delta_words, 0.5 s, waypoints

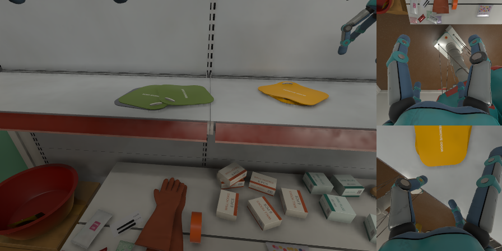R 378 71 431, -19 98 5, 95 19 -24, 62, tips 0 -38 123, 96 0 109, 0 38 123, -96 0 108. L -120 -21 163, 0 100 0, 77 0 63, 126, tips 0 73 123, 73 0 123, 0 -73 123, -73 0 123. Camera 1180, 0 50 86, 100 0 0

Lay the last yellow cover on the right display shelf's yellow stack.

done
